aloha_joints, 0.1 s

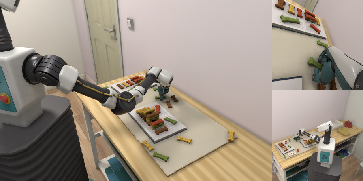R joints 30 42 69 57 -69 -33, 535 -511 14, -1 0 -100, 96 29 -1, 15, tips 17 26 106, 17 68 108, 6 44 74, -10 40 66, -21 39 60. Torso joints 320. Base. Camera -569 -729 734, 81 28 -51, 30 -95 -5
[0.519, 0.733, 1.200, 0.991, -1.201, -0.580, 0.15, 0.017, 0.026, 0.106, 0.017, 0.068, 0.108, 0.006, 0.044, 0.074, -0.010, 0.040, 0.066, -0.021, 0.039, 0.060, 0.320, 0.000, 0.000, 0.000]

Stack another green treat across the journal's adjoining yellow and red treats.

[0.514, 0.723, 1.179, 0.987, -1.181, -0.597, 0.15, 0.018, 0.026, 0.106, 0.017, 0.068, 0.107, 0.006, 0.044, 0.075, -0.010, 0.040, 0.066, -0.021, 0.039, 0.060, 0.320, 0.000, 0.000, 0.000]
